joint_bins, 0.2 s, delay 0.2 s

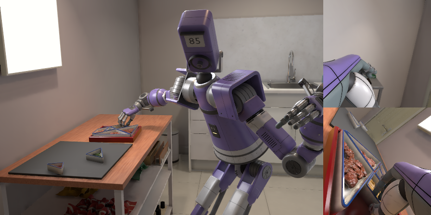R joints 144 128 -112 53 139 -71 -112, 154 -720 45, 39 -19 -90, 89 34 31, 16, tips 15 31 124, 21 63 125, 4 63 125, -13 63 122. L joints 9 36 104 125 91 -89 33, 235 517 323, 78 -32 -54, -57 -71 -41, 96, tips 15 12 123, 21 -106 124, 4 -106 125, -13 -107 122. Torso joints 389. Base. Camera 991 1087 550, -52 -83 -20, -85 53 -3

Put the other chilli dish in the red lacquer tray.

113 132 143 150 126 135 146 45 128 128 128 128 128 128 128 128 128 128 128 128 128 128 128 128 128 128 128 255 128 128 128 128 128 128 128 128 128 128 128 128 128 128 128 128
